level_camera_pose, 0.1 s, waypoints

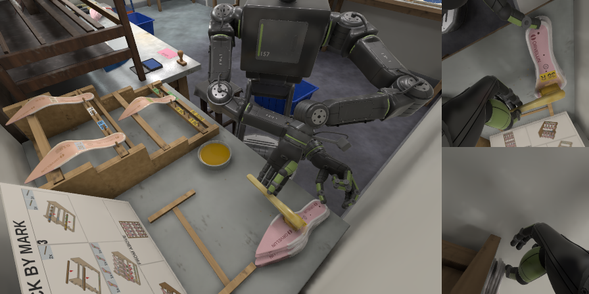R 308 550 288, -24 27 -93, 96 -10 -27, 39, tips 15 20 124, 24 74 126, 6 74 125, -10 40 66, -22 39 60. L 125 496 286, -59 20 -78, -5 -98 -21, 3, tips 12 -39 123, 21 -55 127, 4 -58 126, -12 -58 121, -28 -65 110. Base. Camera 1387, -1 75 67, 100 1 0
R577638322476527407596490473039t500500500i500500500m500500500r500500500l500500500 L531624321441520422495402479003t500500500i500500500m500500500r500500500l500500500 B500500500

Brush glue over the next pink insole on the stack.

R577639322476529407595490472041t512498500i500500499m500501500r499500500 L534623312443531424489406469000t503487496i499508497r501505498
